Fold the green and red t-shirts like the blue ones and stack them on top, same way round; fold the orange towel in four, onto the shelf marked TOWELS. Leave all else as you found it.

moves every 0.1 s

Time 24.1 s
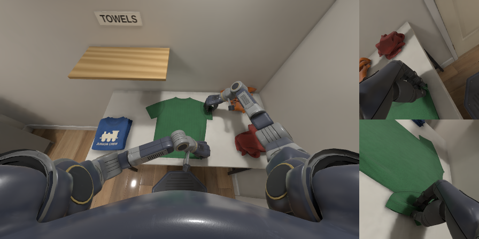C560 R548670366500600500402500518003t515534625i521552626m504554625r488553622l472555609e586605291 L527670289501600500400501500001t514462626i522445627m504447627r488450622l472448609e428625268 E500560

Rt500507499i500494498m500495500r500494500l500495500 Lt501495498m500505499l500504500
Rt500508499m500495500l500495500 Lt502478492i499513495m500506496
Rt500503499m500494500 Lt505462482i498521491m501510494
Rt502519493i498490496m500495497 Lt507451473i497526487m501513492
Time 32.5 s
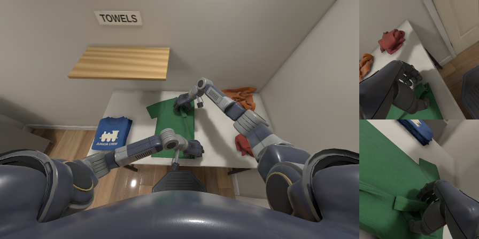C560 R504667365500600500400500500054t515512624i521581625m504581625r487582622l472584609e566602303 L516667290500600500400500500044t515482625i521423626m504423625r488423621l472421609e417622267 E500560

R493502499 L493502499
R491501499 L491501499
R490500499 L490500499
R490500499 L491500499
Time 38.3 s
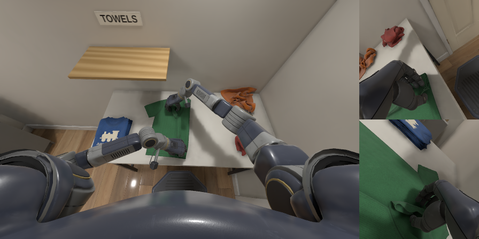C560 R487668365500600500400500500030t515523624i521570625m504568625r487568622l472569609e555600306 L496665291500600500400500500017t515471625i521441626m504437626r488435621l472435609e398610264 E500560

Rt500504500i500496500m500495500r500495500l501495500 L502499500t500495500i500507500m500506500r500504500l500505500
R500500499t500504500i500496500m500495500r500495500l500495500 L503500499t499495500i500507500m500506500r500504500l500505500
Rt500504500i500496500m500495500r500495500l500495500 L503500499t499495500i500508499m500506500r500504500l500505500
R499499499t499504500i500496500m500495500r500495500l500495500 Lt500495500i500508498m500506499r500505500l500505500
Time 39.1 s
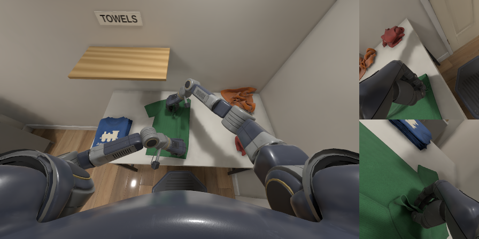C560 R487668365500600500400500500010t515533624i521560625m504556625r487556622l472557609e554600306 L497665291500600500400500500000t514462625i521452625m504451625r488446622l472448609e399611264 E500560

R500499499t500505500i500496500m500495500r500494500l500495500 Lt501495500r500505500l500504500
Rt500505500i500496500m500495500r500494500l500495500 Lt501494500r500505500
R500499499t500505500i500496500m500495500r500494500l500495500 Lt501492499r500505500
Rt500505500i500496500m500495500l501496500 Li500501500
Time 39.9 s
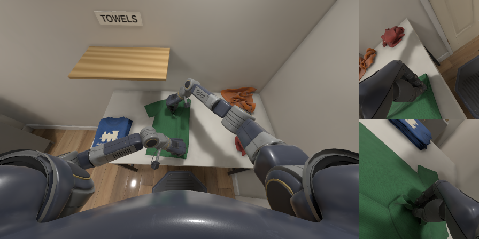C560 R487668365500600500400500500000t515539626i521553626m504549627r487547622l473549609e554600306 L497665291500600500400500500000t513453623i522453624m503453626r488453622l472451609e399611264 E500560

Rt501513495m500495497 Lt508462476
Rt503529487i498485493m501490495 L501499499t508465478i496520489m503512493
Rt505544476i497478489m502487493 Lt506479488i498509495m501503497r499492501l498493501
Rt506546473i498476487m502486492 Lt503509499i501487501m501485500r499478502l498481502
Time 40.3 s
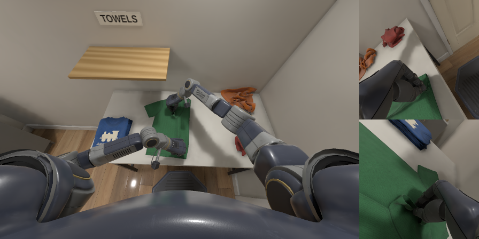C560 R487668365500600500400500500000t515542625i520552626m502548626r487547622l473549609e554600306 L497665291500600500400500500000t512451622i521452625m502451626r487449622l471448610e400611264 E500560

Lt503530502i500470501m500475500r499470501l499473501
Lt503531504i501471501m501476501r500473500l502475499
Lt501527502i499478500m501482500r501486498
Rt506542474 Lt500513500m501490499l502493498
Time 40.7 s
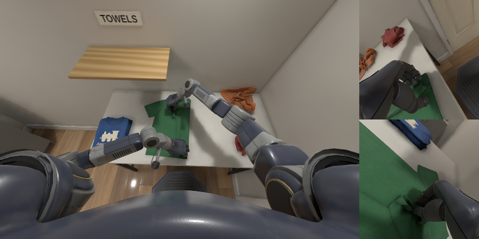C560 R487668365500600500400500500000t515543625i522553626m503549626r487547622l473549609e554600306 L497665291500600500400500500044t515482625i521422626m503425626r487420622l472420610e400611264 E500560

hold
Li500499500
Lm500499500l500499500
hold
L501499500
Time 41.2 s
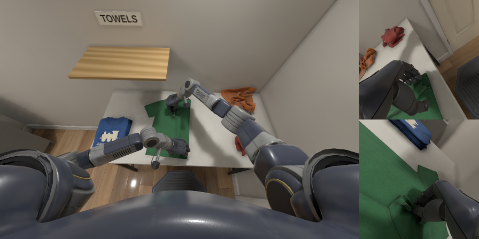C560 R487668365500600500400500500000t515543625i522553626m503549626r487547622l473549609e554600306 L497665291500600500400500500050t515486624i521421625m504421625r487420621l472418609e400611264 E500560

L501498501
L502498502
L502498502
L502497502
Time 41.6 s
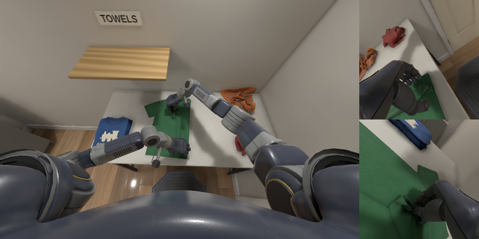C560 R487668365500600500400500500000t515543625i522553626m503549626r487547622l473549609e554600306 L498664292500600500400500500050t515486624i521421625m504421625r487420621l472418609e400611265 E500560

L501497502
L501498501
L501498502
L502498502
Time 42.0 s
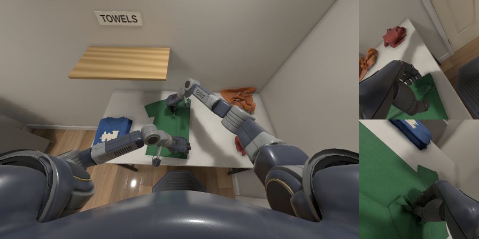C560 R487668365500600500400500500000t515543625i522553626m503549626r487547622l473549609e554600306 L498663293500600500400500500050t515486624i521421625m504421625r487420621l472418609e401611266 E500560

L502498501
hold
L501499500
hold
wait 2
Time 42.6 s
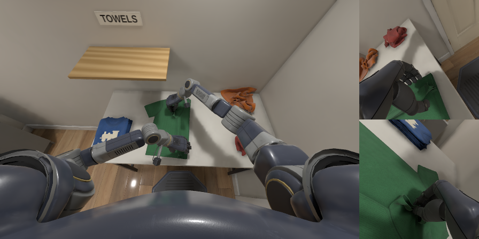C560 R487668365500600500400500500000t515543625i522553626m503549626r487547622l473549609e554600306 L499663294500600500400500500050t515486624i521421625m504421625r487420621l472418609e401612267 E500560

L501502498
L501505497
L501508495
L501509494
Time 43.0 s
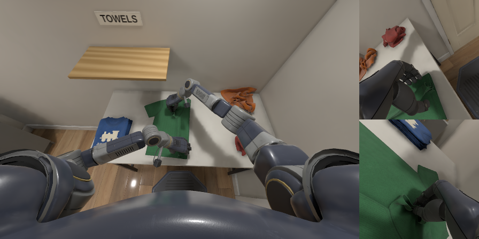C560 R487668365500600500400500500000t515543625i522553626m503549626r487547622l473549609e554600306 L499666292500600500400500500050t515486624i521421625m504421625r487420621l472418609e401612266 E500560

L501508495
L501506496
L501503498
hold
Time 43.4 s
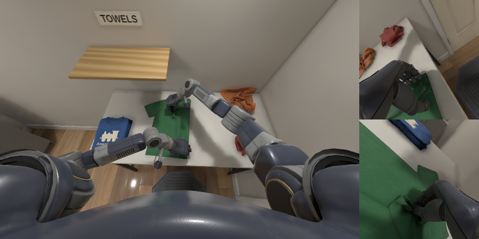C560 R487668365500600500400500500000t515543625i522553626m503549626r487547622l473549609e554600306 L499668292500600500400500500050t515486624i521421625m504421625r487420621l472418609e402612265 E500560

L500500499
hold
Lt500495500i500504500m500504500r500504500l500505500
Li500505500r500505500l500506500
Lt500495500i500505500m500504500r500505500l500506500
Lt500496500i500505500m500504500r500505500l500506500
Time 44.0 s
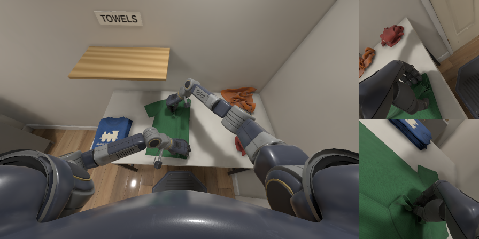C560 R487668365500600500400500500000t515543625i522553626m503549626r487547622l473549609e554600306 L499668292500600500400500500042t515482624i521425625m504425625r487425621l472423609e401612265 E500560

Lt500496500i500505500m500504500r500505500l500506500
Li500505500m500504500r500505500l500506500
Lt500496500i500505500m500504500r500505500l500505500
Lt500496500i500505500m500504500r500505500l500505500
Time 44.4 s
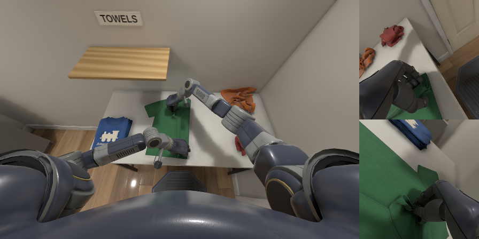C560 R487668365500600500400500500000t515543625i522553626m503549626r487547622l473549609e554600306 L499668292500600500400500500033t515478624i521431625m504430625r487431621l472430609e401612265 E500560

Lt500496500i500505500m500504500r500505500l500505500
Lt500496500i500505500m500504500r500505500l500505500
Lt500496500i500505500m500504500r500505500l500505500
Lt500496500i500505500m500504500r500505500l500505500
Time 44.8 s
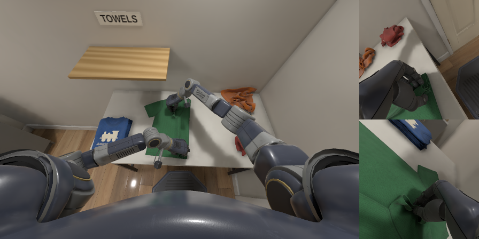C560 R487668365500600500400500500000t515543625i522553626m503549626r487547622l473549609e554600306 L499668292500600500400500500022t515473624i521437625m504435625r487437622l472437609e401612265 E500560

Lt500495500i500505500m500504500r500505500l501505500
Lt500495500i500505500m500504500r500505500l501505500
Lt500495500i500505500m500504500r500505500l500505500
Lt500495500i500506500m500504500r500505500l500505500
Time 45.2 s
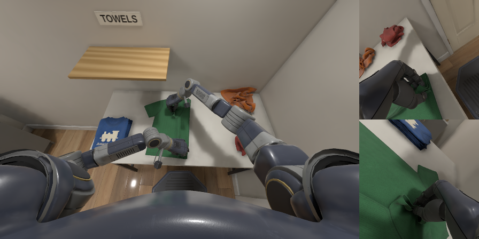C560 R487668365500600500400500500000t515543625i522553626m503549626r487547622l473549609e554600306 L499668292500600500400500500012t515468624i521443626m504439625r487443622l473443609e401612265 E500560

Lt500495500i500506500m500504500r500505500l500505500
Lt500495500i500506500m500504501r500505500l500505500
Lt500495500i500506499m500504500r500505500l500505500
Lt500494500i500506498m500505500r500505500
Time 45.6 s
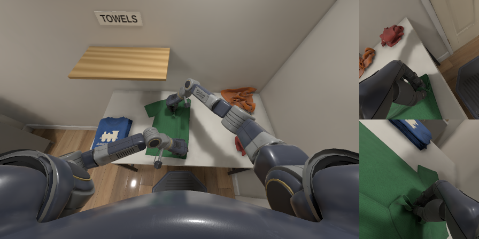C560 R487668365500600500400500500000t515543625i522553626m503549626r487547622l473549609e554600306 L499668292500600500400500500003t515464625i521448626m504444626r487449622l472449609e401612265 E500560

Lt500493499m500506499r500504500
Lt500493499i500503499m500505500
Lt500496499i499502499m500505500
Lt500495499
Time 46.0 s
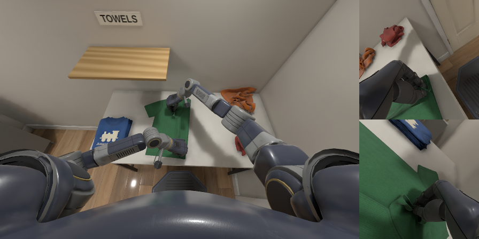C560 R487668365500600500400500500000t515543625i522553626m503549626r487547622l473549609e554600306 L499668292500600500400500500000t515463626i522447626m503449626r487453622l472451609e401612265 E500560

Lt502479492i498512495m501505497
Lt504464483i498520492m501508495
Lt507454473i498527487m502511493
hold
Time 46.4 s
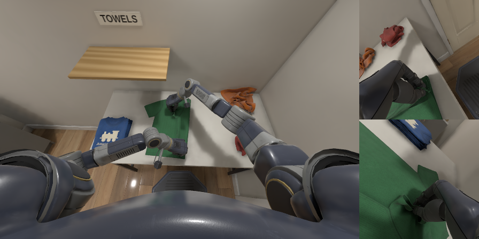C560 R487668365500600500400500500000t515543625i522553626m503549626r487547622l473549609e554600306 L499668292500600500400500500000t515460625i521447626m507449626r487453622l472451609e401612265 E500560

L499500499m500512493
hold
hold
L500499499
L499499499
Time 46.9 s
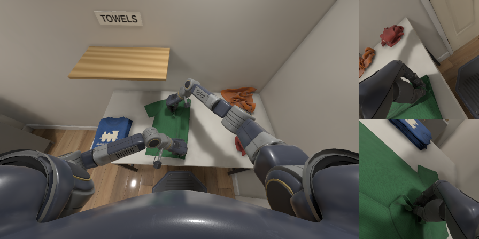C560 R487668365500600500400500500000t515543625i522553626m503549626r487547622l473549609e554600306 L499668292500600500400500500000t515460625i522447626m508449626r487453622l472451609e401612265 E500560

hold
hold
L500500499
L499500499
hold
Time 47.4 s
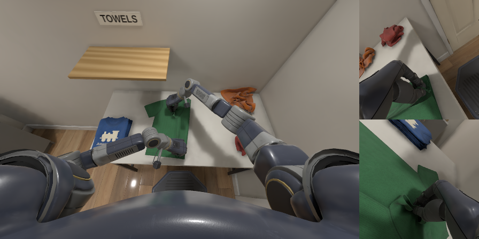C560 R487668365500600500400500500000t515543625i522553626m503549626r487547622l473549609e554600306 L498668291500600500400500500000t515460625i522447626m508449626r487453622l472451609e401612265 E500560

hold
hold
L499500499e501502498
hold
hold
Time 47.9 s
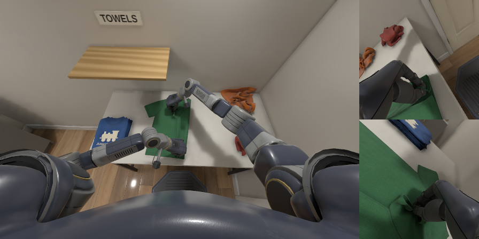C560 R487668365500600500400500500000t515543625i522553626m503549626r487547622l473549609e554600306 L498668291500600500400500500000t515460625i522447626m508449626r487453622l472451609e400612264 E500560

hold
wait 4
R502497499 L501498499
R503494499 L502497499
R507489498 L503496499
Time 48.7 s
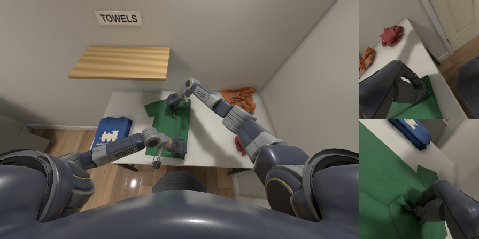C560 R488667365501600500400501500000t515543625i522553626m503549626r487547622l473549609e555600306 L498667291500600500400500500000t515460625i522447626m508449626r487453622l472451609e401612264 E500560

R510485498 L504494499
R513482499 L506492499
R514480499 L507492499
R515481499 L507492499
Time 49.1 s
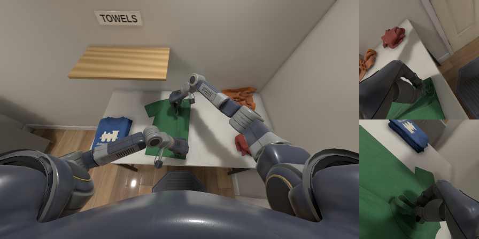C560 R493659365500600500400500500000t515543625i522553626m503549626r487547622l473549609e562600306 L500664291500600500400500500000t515460625i522447626m508449626r487453622l472451609e402613265 E500560

R516483499 L507493499
R517484499e515495500 L508494498
R517485499 L508496498
R517487498 L508497499
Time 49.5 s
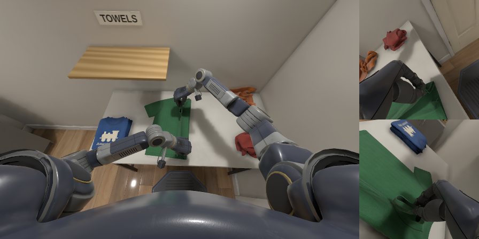C560 R500652365500600500400500500000t515543625i522553626m503549626r487547622l473549609e568598305 L504662291500600500400500500000t515460625i522447626m508449626r487453622l472451609e405615267 E500560

R517489498500501500500 L508499499
R518489498 L509499499500501500500
R519490498499501500500 L510499498
R520491498499501500500 L511499498500501500500
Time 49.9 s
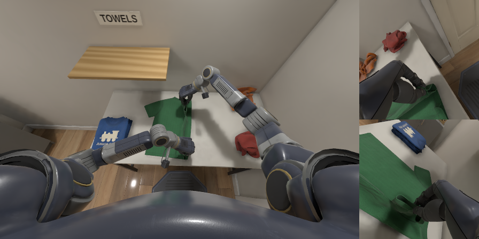C560 R508648365500600500400500501000t515543625i522553626m503549626r487547622l473549609e574598303 L508661291500600500400500501000t515460625i522447626m508449626r487453622l472451609e409616268 E500560

R521491498500501500500 L510499498500501500500
R521492498500501500500 L510499498500501500500
R521494498500501500500 L510499498500501500500
R521497498500501500500e512498495 L510499499500501500500
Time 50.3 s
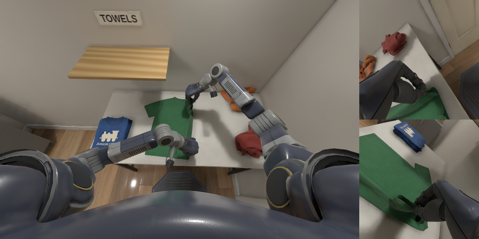C560 R517645364500600500400500503000t515543625i522553626m503549626r487547622l473549609e579599300 L512661291500600500400500503000t515460625i522447626m508449626r487453622l472451609e413618270 E500560

R521499498500502500500 L510500499500501500500
R521501498500502500500 L509501499500501500500
R520504497500502500500 L509503498501501500500
R521506498500502500500 L508504498501502500500
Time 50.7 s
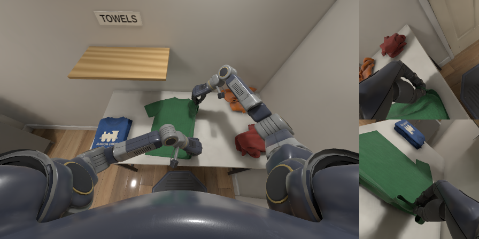C560 R527647364500600500400500506000t515543625i522553626m503549626r487547622l473549609e584600297 L516662290500600500400500505000t515460625i522447626m508449626r487453622l472451609e417620272 E500560

R521508498500502500500 L508505498
R519510498 L508505498500501499500
R516509498500501499500 L507504499
R512506499 L504503499500501500500
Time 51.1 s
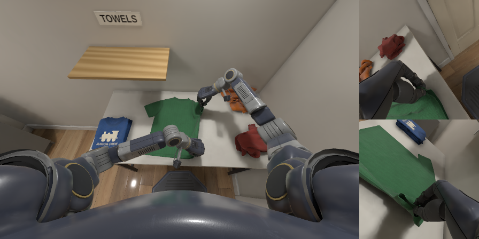C560 R535651364500600500400500508000t515543625i522553626m503549626r487547622l473549609e587602294 L520664290500600500400500507000t515460625i522447626m508449626r487453622l472451609e420621272 E500560

R507504499500501500500 L502502499
R503502499
hold
hold
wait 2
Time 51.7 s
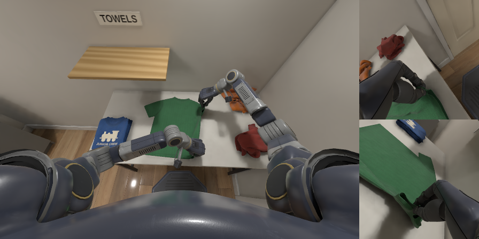C560 R536652364500600500400500509000t515543625i522553626m503549626r487547622l473549609e587602293 L520665290500600500400500507000t515460625i522447626m508449626r487453622l472451609e420621273 E500560

R499499499
R498499499
hold
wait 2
R498499499 L499499499500500499500
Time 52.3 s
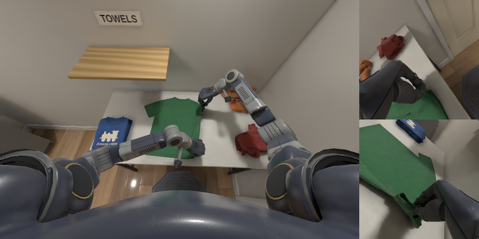C560 R536652364500600500400500509000t515543625i522553626m503549626r487547622l473549609e587602293 L520665290500600500400500507000t515460625i522447626m508449626r487453622l472451609e420621273 E500560

R496499499
R492499498 L498500499500501497500
R489500498 L497501499500501495500
R487500498e497498504 L496500499499501494500
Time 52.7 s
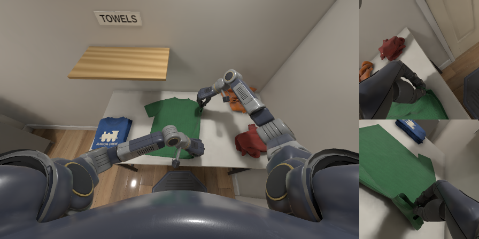C560 R533652364500600500400500509000t515543625i522553626m503549626r487547622l473549609e586602293 L519665290505600500400505508000t515460625i522447626m508449626r487453622l472451609e418620271 E500560

R485500498 L495500498499501494500
R484500499 L495501499499501494500
R483501499 L495501499500501494500
R482502499 L495500499500501493500
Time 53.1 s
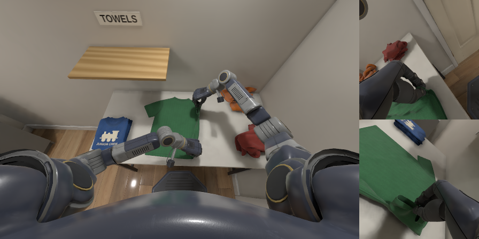C560 R527652363500600500400500509000t515543625i522553626m503549626r487547622l473549609e584602295 L518665290513599499401513509000t515460625i522447626m508449626r487453622l472451609e413619269 E500560

R481502499 L495500499499501493500
R480503499 L494501500499501493500
R479505499 L494501500499500492500
R479507500 L494500499499500492500
